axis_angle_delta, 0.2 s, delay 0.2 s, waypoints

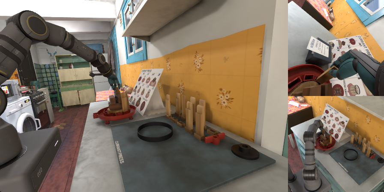R 451 442 156, 16 -4 -99, 61 79 7, 4, tips 14 29 104, 18 45 106, 4 46 106. Base. Camera 356 -433 282, 29 93 -20, 95 -31 -8

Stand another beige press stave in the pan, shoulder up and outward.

position: -0.2 -0.1 0.0; rotation: 0.87 0.50 0.00 2.7; gripper: 0.0; thumb: 0.1 1.1 -0.4; index: -0.1 -0.9 -0.3; middle: 0.0 -0.4 -0.2
base: 0.0 -0.1 0.0
